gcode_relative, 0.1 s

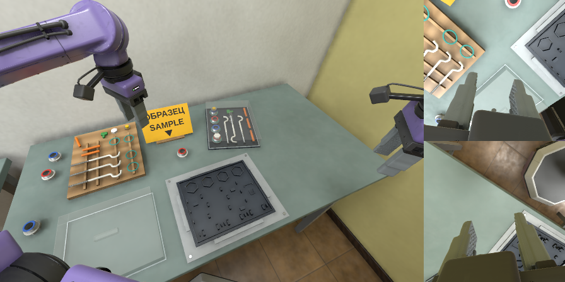R 440 -298 1110, 0 0 -100, -98 20 0, 50. L 445 295 1110, 0 0 -100, -37 -93 0, 43. Base. Camera 127 18 1433, 65 15 -74, 22 -98 0

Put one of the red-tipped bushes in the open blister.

T2 G91 G1 X12.5 Y-11.7 Z-16.3 A0.0 B0.0 C-1.7 S41.9
